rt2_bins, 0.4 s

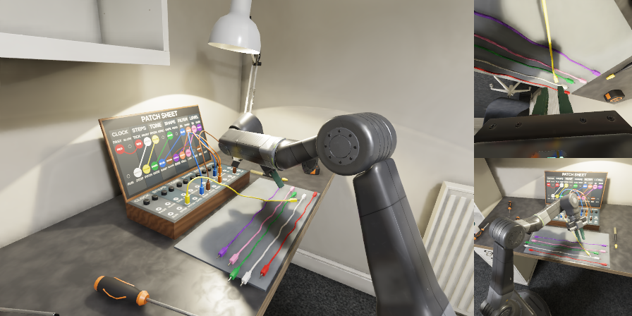R 626 -122 832, -17 -54 -83, 92 -39 6, 17. Camera 66 427 1183, 78 -52 -33, -54 -84 5

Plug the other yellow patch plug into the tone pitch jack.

0 127 116 97 103 151 138 216
